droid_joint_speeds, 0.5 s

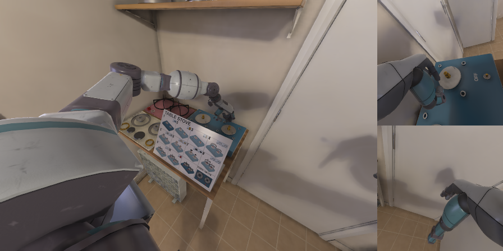R joints 87 64 -81 115 -126 68 -124, 672 -287 247, 0 0 -100, 100 0 0, 119, tips 21 -14 152, 30 130 154, 6 130 155. L joints 93 60 -102 84 111 -41 -37, 736 359 128, 0 0 -100, -65 76 0, 8, tips 24 -38 133, 26 -79 136, 9 -54 93. Torso joints 561. Base. Head 45 42. Camera 97 59 688, 53 53 -67, 71 -71 0

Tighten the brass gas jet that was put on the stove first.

[0.00, 0.00, 0.00, 0.01, 0.00, 0.00, 0.00, 0.00, 0.000, 0.000, 0.000, 0.000, 0.000, 0.000, 0.000, 0.000, 0.000, 0.18, 0.19, -0.23, 0.14, -0.43, 0.20, 0.82, 0.93, 0.000, 0.000, 0.000, 0.000, 0.000, 0.000, 0.000, 0.000, 0.000, -0.001, 0.000, 0.000, 0.000, 0.00, 0.00]
